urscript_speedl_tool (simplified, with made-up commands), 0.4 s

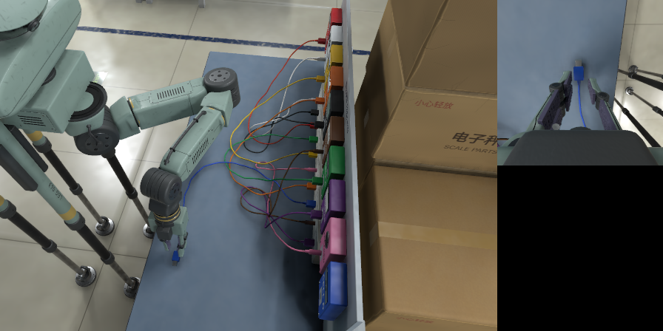R -197 929 375, -2 99 -17, -99 0 14, 28. Base. Camera 975, 0 82 57, 100 0 0

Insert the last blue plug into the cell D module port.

speedl(in_tool([-0.009, -0.006, 0.048, 0.01, 0.02, -0.04]), a=5)
rq_move(195)
set_base([0.000, 0.000, 0.000])
